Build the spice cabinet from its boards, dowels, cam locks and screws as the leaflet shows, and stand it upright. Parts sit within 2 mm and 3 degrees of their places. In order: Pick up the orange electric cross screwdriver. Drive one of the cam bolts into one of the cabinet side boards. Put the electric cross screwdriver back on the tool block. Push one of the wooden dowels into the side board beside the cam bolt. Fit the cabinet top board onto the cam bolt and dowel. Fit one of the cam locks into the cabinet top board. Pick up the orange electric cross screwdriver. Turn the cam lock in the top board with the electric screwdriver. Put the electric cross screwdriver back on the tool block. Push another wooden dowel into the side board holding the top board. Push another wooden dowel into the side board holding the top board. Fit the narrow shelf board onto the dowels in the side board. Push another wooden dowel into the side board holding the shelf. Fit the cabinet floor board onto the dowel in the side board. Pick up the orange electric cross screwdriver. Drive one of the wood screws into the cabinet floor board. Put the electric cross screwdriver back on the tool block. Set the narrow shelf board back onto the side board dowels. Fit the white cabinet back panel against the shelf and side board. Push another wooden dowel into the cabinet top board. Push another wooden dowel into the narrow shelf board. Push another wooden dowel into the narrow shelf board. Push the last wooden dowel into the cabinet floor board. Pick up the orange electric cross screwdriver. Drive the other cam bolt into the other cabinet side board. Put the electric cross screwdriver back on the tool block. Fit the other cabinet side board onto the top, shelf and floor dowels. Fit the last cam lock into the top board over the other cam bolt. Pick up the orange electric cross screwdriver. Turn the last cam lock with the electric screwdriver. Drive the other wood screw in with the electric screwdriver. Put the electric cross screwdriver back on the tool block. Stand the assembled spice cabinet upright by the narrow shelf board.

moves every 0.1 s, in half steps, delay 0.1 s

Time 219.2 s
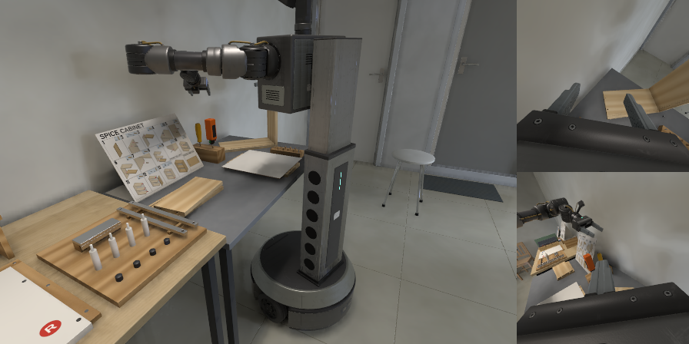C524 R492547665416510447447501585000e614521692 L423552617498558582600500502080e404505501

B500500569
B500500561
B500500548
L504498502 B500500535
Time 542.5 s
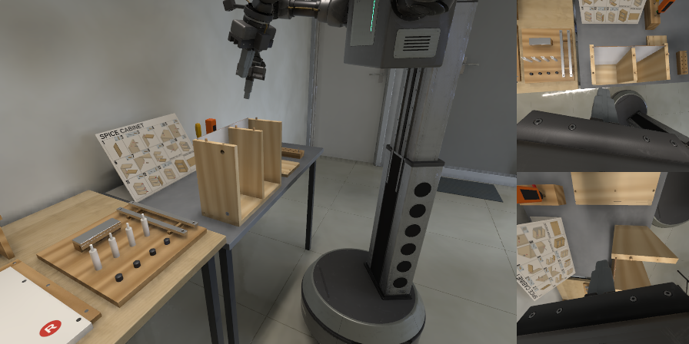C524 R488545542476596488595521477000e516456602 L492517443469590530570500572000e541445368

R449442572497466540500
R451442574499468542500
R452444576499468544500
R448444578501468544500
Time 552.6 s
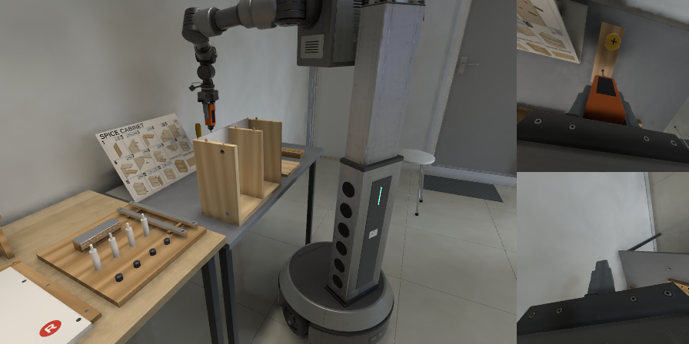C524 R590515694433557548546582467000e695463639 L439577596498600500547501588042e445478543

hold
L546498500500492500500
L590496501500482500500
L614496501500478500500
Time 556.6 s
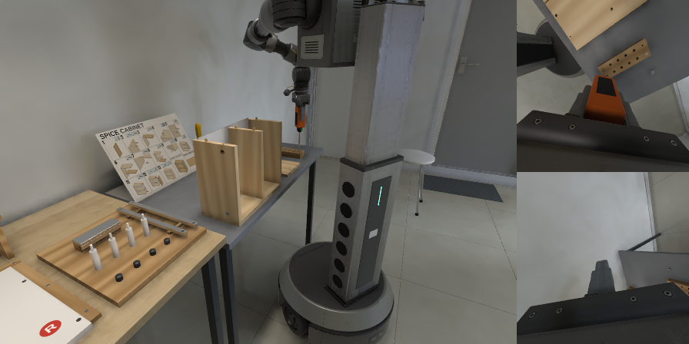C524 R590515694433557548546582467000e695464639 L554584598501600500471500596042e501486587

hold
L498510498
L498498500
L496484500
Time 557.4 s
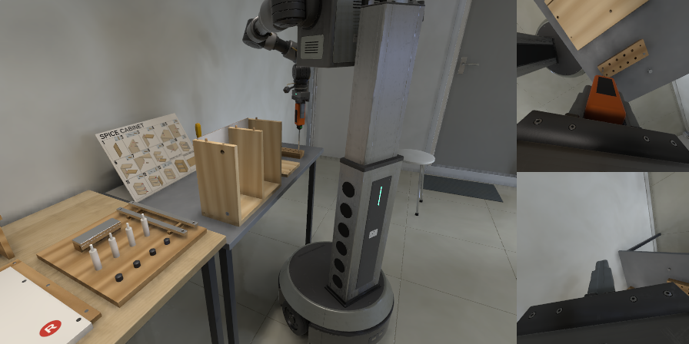C524 R590515694433557548546582467000e695464639 L553579598500600500471500596042e500483588

L388500503500530500500e411476467
L384502503500530500500e415478462
L384500503500530500500e414478456
L392498502500530500500e422476456
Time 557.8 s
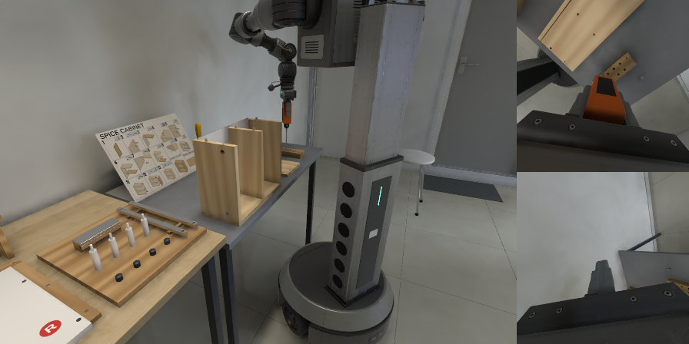C524 R590515694433557548546582467000e695464639 L534578599500600500490500600042e484478582

L392498500500532500500
L392500502500532502500
L390500502500530502500
L388500503500530500500
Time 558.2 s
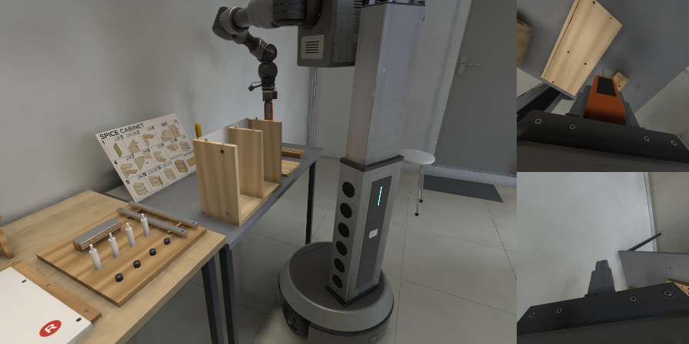C524 R590515694433557548546582467000e695464639 L511579599500600500513500599042e469474572

L388500503500530500500
L390500500500532500500e450500448
Re498498500 L392498502502532500500e456500451
Re498498500 L398502500502530502500e467496460
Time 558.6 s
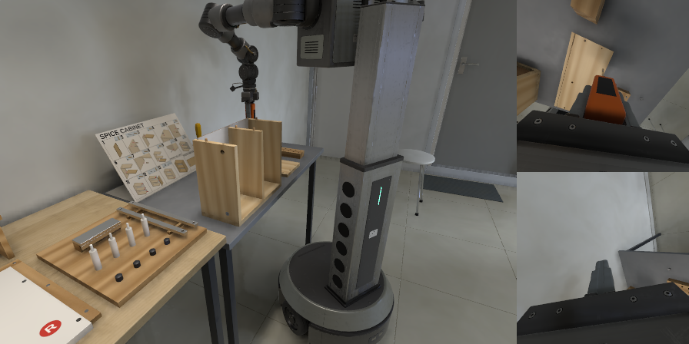C524 R590515694433557548546582467000e695463639 L488579600501600500534500594042e458473562

L434514501500518502500
L474522502
L500518500
L504506500
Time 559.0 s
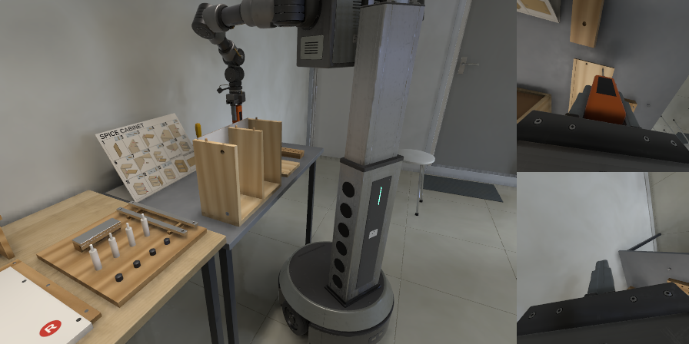C524 R590515693433557548546582467000e695463639 L473582600500600500547500589042e453474557

hold
hold
L500504498500502498500
L500510500
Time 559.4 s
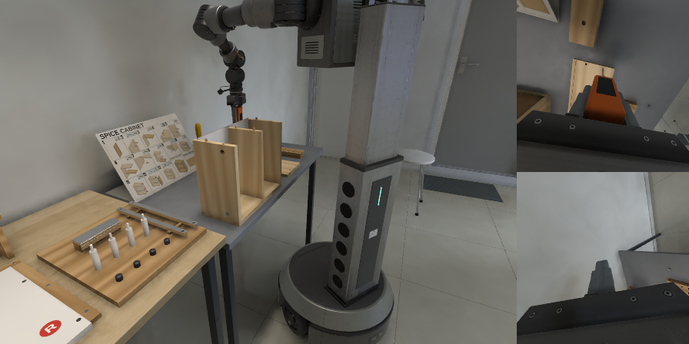C524 R590515694433557548546582467000e695463639 L474583600500600500546500589042e454475557

L500510500500502500500
hold
hold
hold
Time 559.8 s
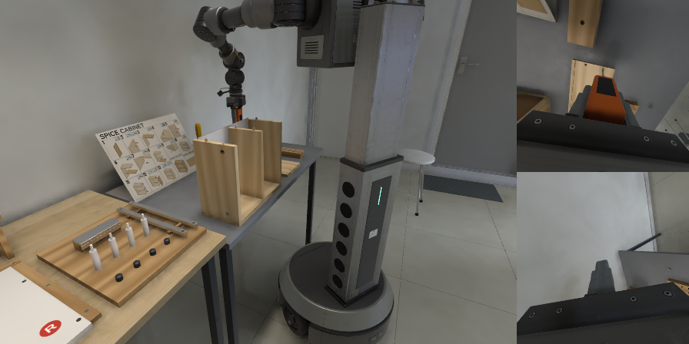C524 R590515694433557548546582467000e695463639 L474585600500600500548500588042e454476557

L500502498
L500506500e498514494
L500508500e498520494
L500508500e498518494
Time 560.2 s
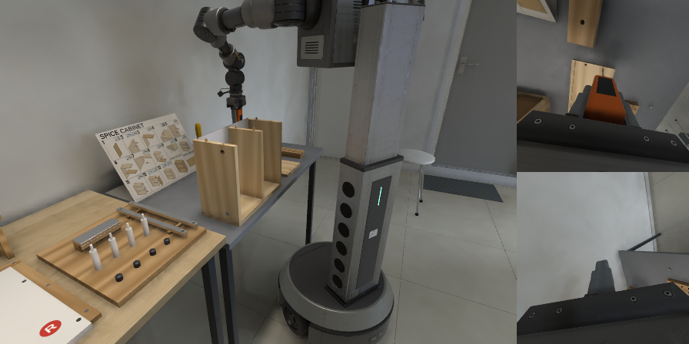C524 R590515694433557548546582467000e695463639 L474586600500600500548500588042e454477557

Le498510494
hold
hold
hold
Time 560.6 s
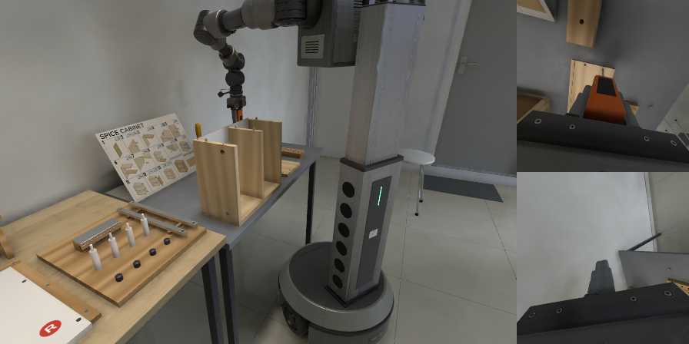C524 R590515693433557548546582467000e695463639 L474586600500600500548500588042e453480556

L500506498
L500508498
hold
L500510498
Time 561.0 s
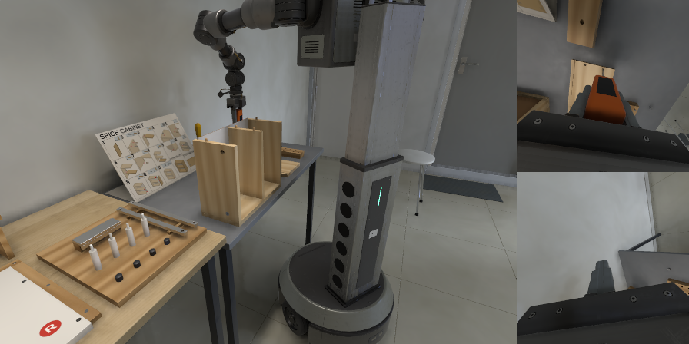C524 R590515693433557548546582467000e695463639 L474586600500600500547500588042e453480556

hold
L500512498
hold
L500512498
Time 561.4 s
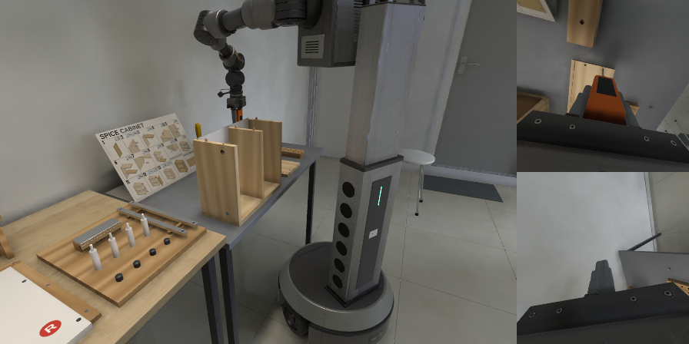C524 R590515693433557548546582467000e695463639 L474587600500600500547500588042e454480556

L500514498
hold
L500514498
hold
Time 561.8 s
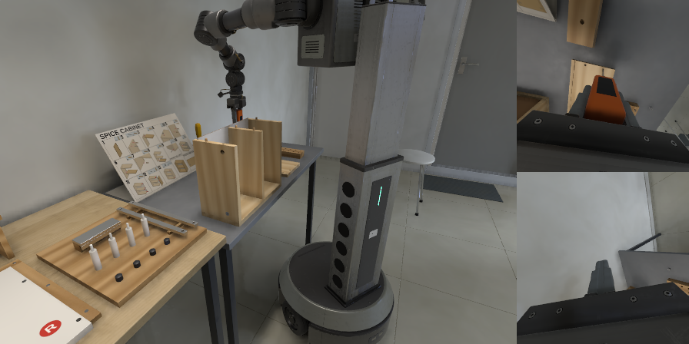C524 R590515693433557548546582467000e695463639 L474587600500600500547500588042e454480557

L500514498
L500516498
hold
L500516498
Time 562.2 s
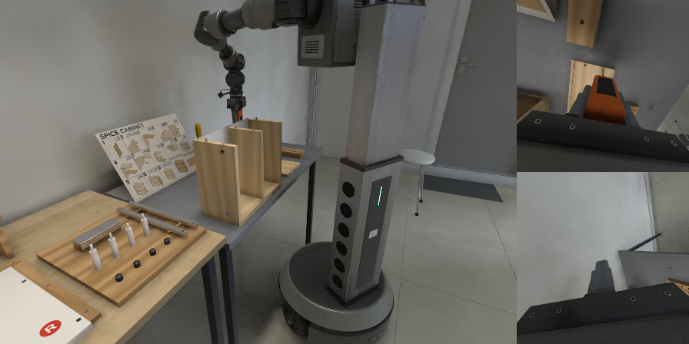C524 R590515693433557548546582467000e695463639 L474587600500600500547500588042e454480557

hold
L500516500
L500518498
hold
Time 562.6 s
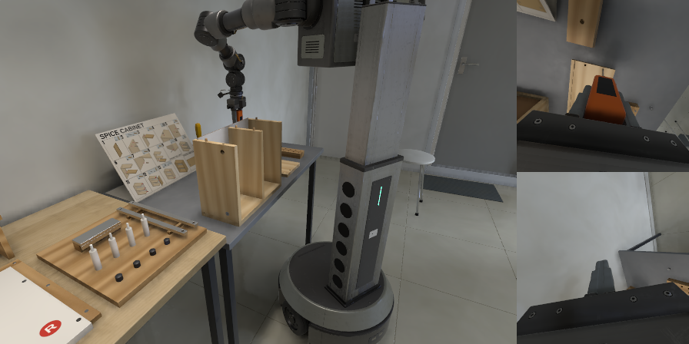C524 R590515693433557548546582467000e695463639 L474587600500600500547500588042e454480557

L500518498
hold
L500518498
L500518498
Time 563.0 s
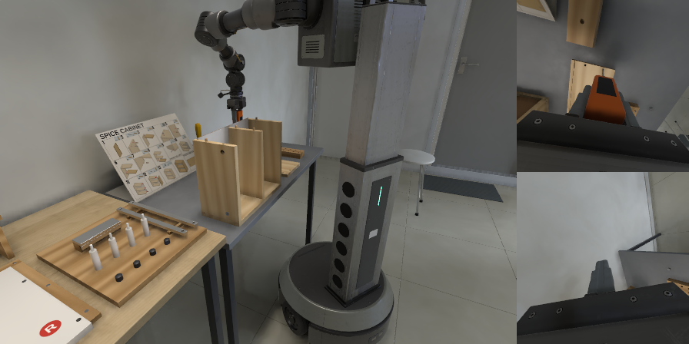C524 R590515693433557548546582467000e695463639 L474588600500600500547500588042e454481557

L500520498
hold
L500520498
hold
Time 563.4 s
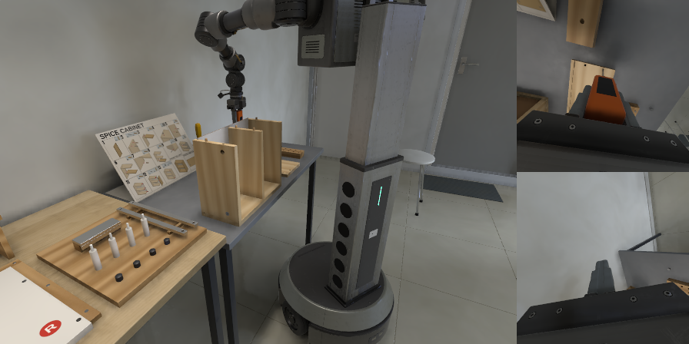C524 R591515693433557548546582467000e695463639 L474588600500600500547500588042e454481557

L500520498
L500520498
L500522498
hold
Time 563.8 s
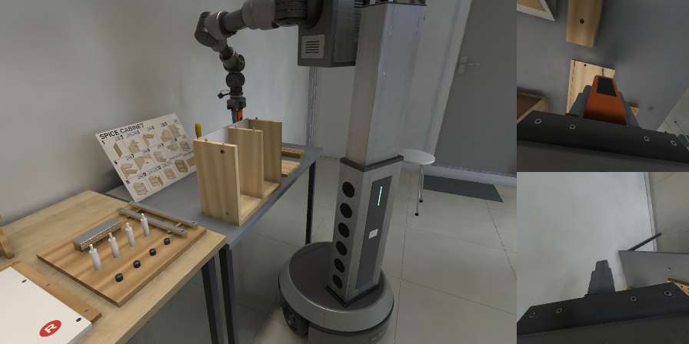C524 R590515693433557548546582467000e695463639 L474588601500600500547500589042e454481557

L500522498
hold
L500522498
hold
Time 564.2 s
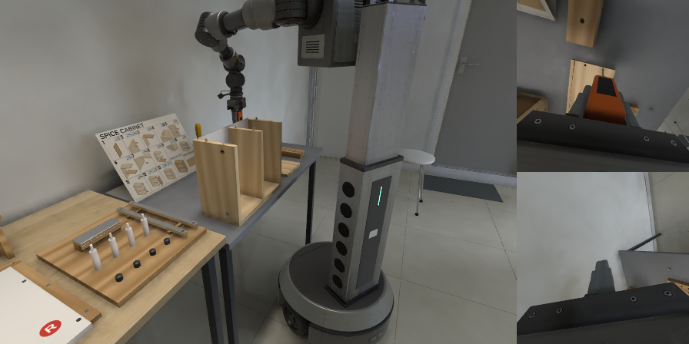C524 R591515693433557548546582467000e695463639 L474588601500600500546500589042e454481557

hold
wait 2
L500480498
L492444497
L454436496e476448476
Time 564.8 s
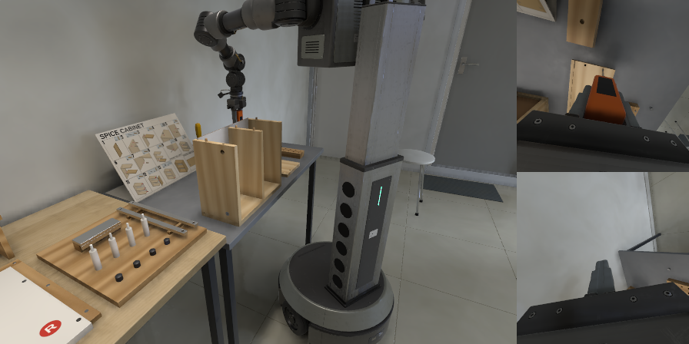C524 R590515694433557548546582467000e695463639 L474586600500600500548500588042e454481556

Re498500500 L415454488e473460466
Re500502500 L392470484500498500500e473474462
L387472487e475480464
L387474489500496500500e482482471
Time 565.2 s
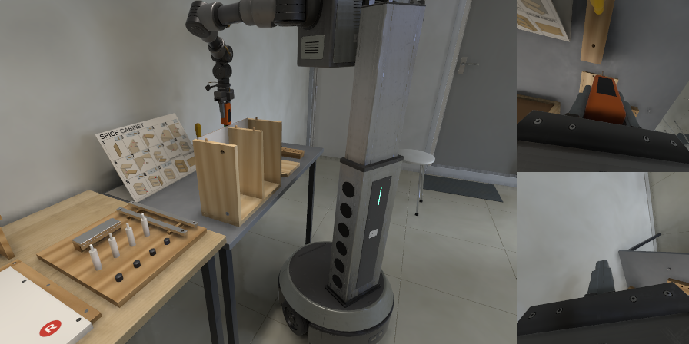C524 R590515693433557548546582467000e695463639 L456577598501600500547500588042e448472550

Re500500500 L395480488e484496475
L433500493e493516485
L476524496
L500524498
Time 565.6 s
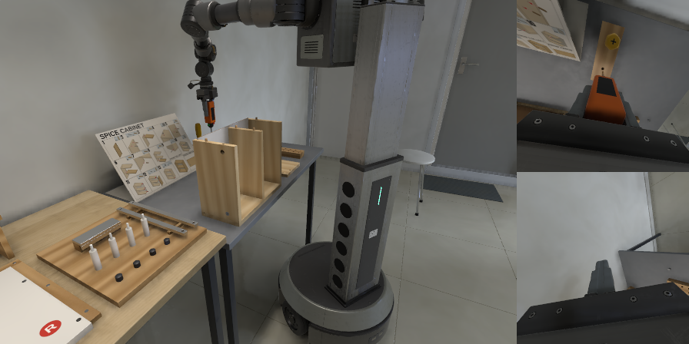C524 R590515694433557548546582467000e695463639 L438575596501600499546500589042e445472545

hold
hold
hold
L502512500
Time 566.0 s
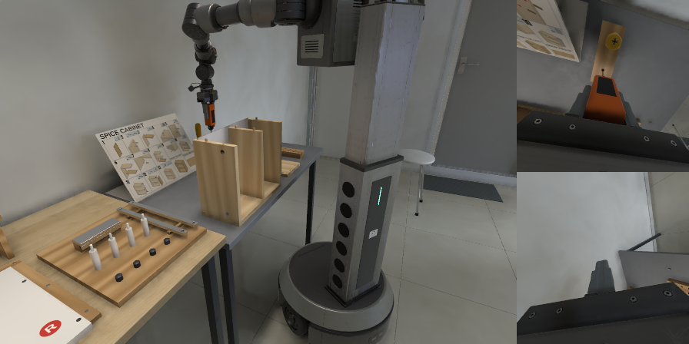C524 R590515694433557548546582467000e695463639 L439578597501600500546500589042e445475545

L502526500
L502538500500500502500
L500544502
L500552500
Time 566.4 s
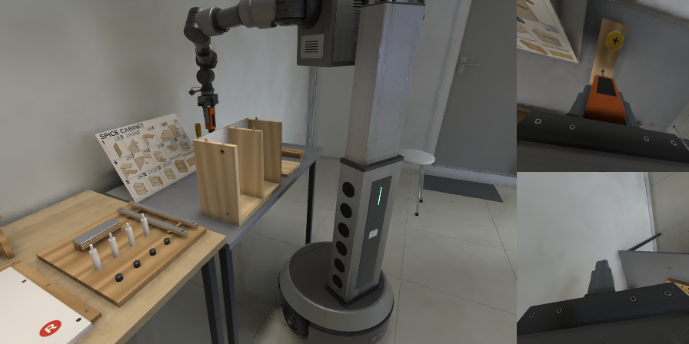C524 R590515694433557548546582467000e695463639 L439584597500600500546500589042e446478547

L500556500
L502550500
L502540500
L502520500
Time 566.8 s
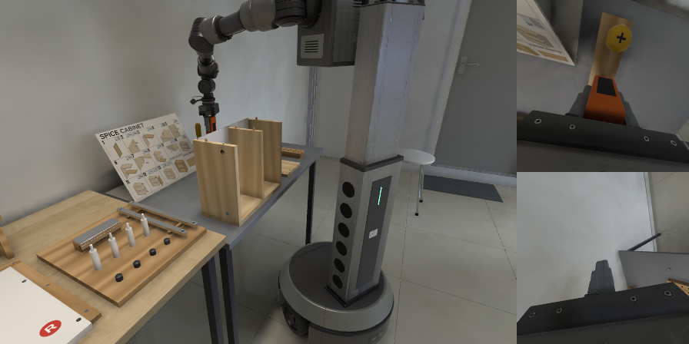C524 R590515694433557548546582467000e695463639 L439595597500600499546501589042e449486549

hold
hold
hold
L500498500
L500500500502500498528
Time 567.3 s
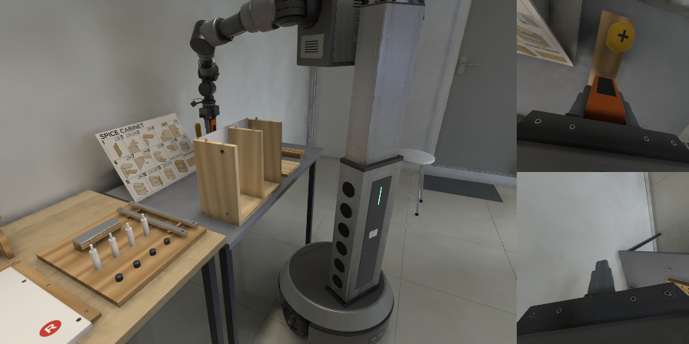C524 R590515694433557548546582467000e695463639 L439597597499600500546501589042e450488550

hold
hold
hold
L500500498
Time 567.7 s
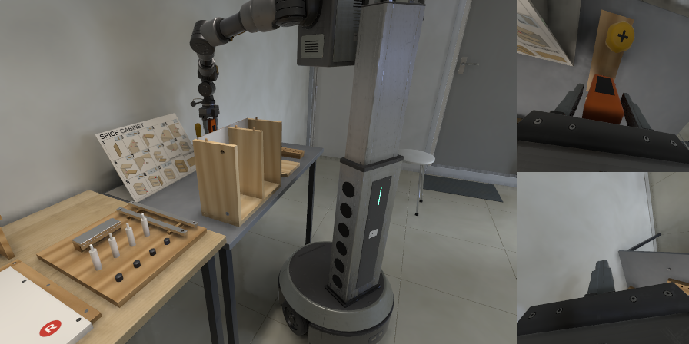C524 R590515694433557548546582467000e695463639 L439597597500600500546500589070e450489549

hold
L500482498
L500452500
L500426500
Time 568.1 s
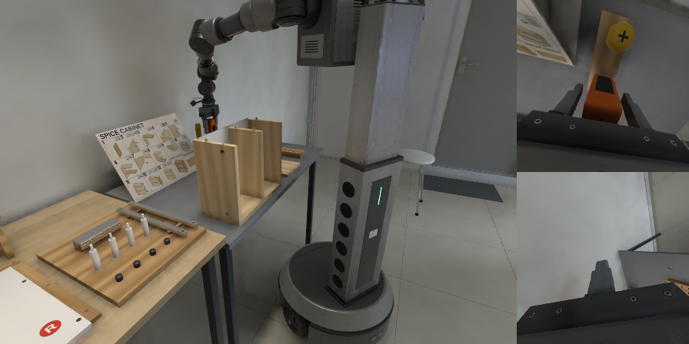C524 R590515694433557548546582467000e695463639 L439596597500600500546500589070e450488549

L500420498
L500420498
L500420500e487438491
L500438502e494452494
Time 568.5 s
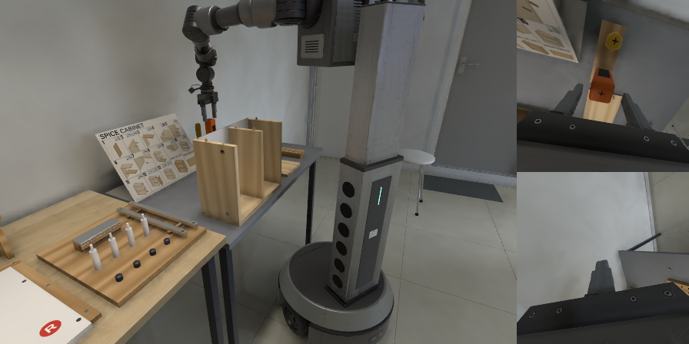C524 R590515694433557548546582467000e695463639 L439578597500600501546499589070e445477545

L500468500
hold
L500502498498500500500
hold
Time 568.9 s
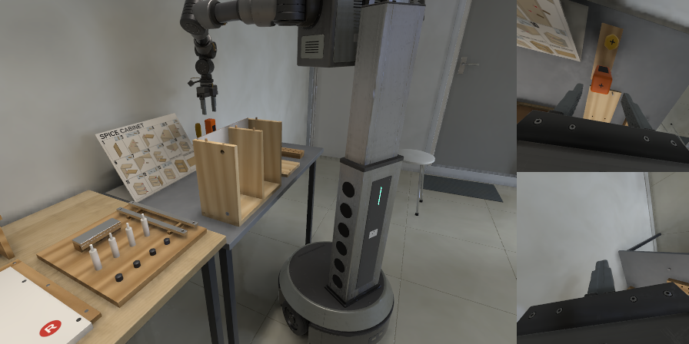C524 R590515694433557548546582467000e695463639 L439572597500600500546500589070e444471544

hold
B504500501
B516500505
B530500509
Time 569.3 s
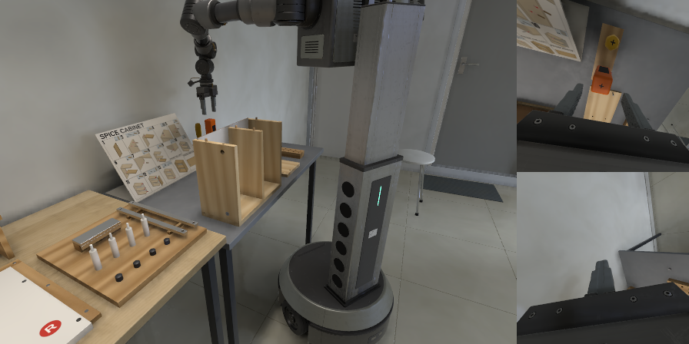C524 R589515694433557548546582467000e694463640 L439572597500600500546500589070e444471545

B537500511
B534500510
B521500507
hold
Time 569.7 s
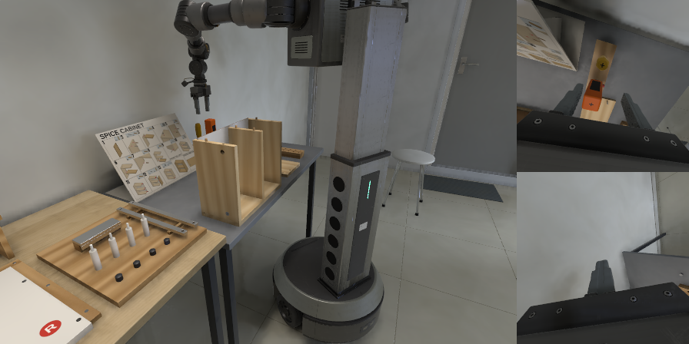C524 R575516708432558546548582468000e684463654 L428573606500600499543501590070e437471552

hold
hold
hold
hold
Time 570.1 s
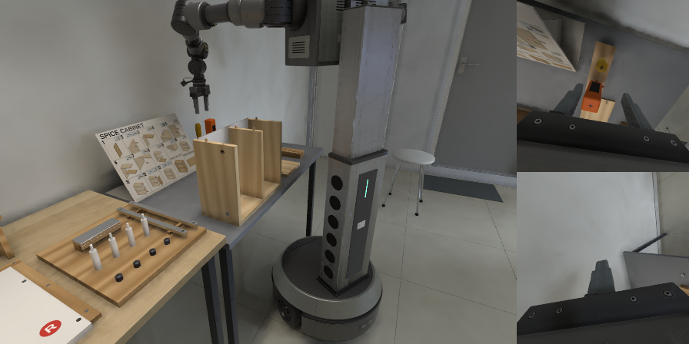C524 R577515706432557546547582468000e684463655 L429572604500600500543500590070e435470551

hold
hold
hold
hold
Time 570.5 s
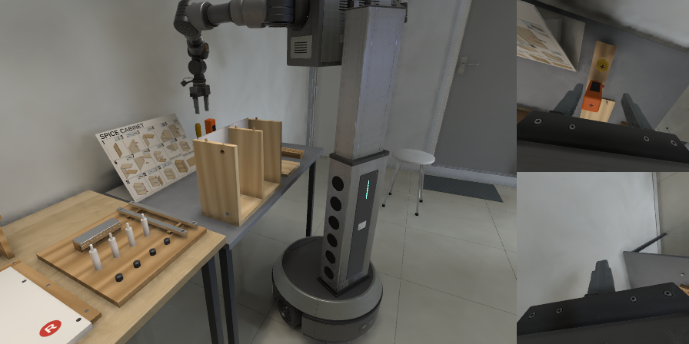C524 R575516708432558545548582468000e683463656 L428573606500600499543500590070e436471553

hold
R507492489 L536490525502500500530
L561496568500500500500
L575500593498502500500
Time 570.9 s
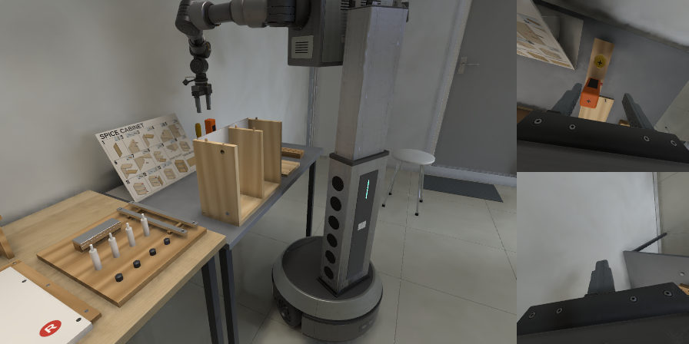C524 R577514705432557546547582469000e683463656 L433571608500600501543499590081e437471554

R497508510 L577498592
L579492584
L584488570502502500500
L591492541
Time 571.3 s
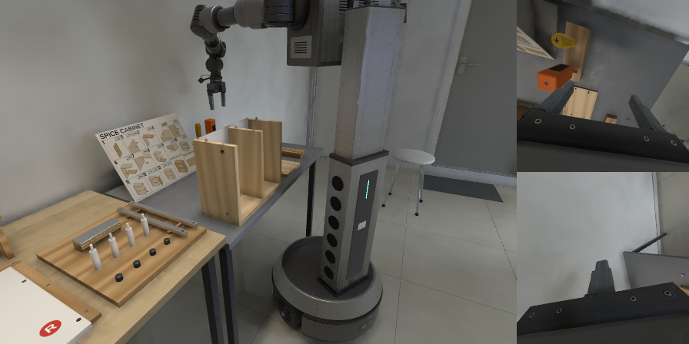C524 R576516708432557546548582468000e682463656 L448571627500600499544501590100e448472570

L597498513
L604500490e509494509
L600504474500502500500e504494506
L579526460
